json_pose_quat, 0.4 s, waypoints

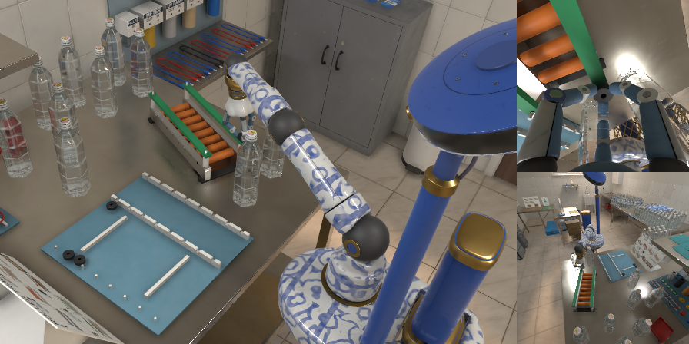R 604 -278 137, -13 -5 -99, -94 -31 14, 22, tips 0 -18 144, 17 9 146, -17 11 146. Base. Camera -124 909 1200, 36 -66 -66, -83 -55 9
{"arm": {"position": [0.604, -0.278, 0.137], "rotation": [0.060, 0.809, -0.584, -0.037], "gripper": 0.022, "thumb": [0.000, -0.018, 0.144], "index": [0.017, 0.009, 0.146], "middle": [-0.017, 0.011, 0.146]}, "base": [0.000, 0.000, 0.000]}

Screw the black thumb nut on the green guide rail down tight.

{"arm": {"position": [0.603, -0.278, 0.140], "rotation": [0.065, 0.792, -0.606, -0.033], "gripper": 0.025, "thumb": [0.000, -0.019, 0.144], "index": [0.018, 0.009, 0.146], "middle": [-0.018, 0.012, 0.147]}}
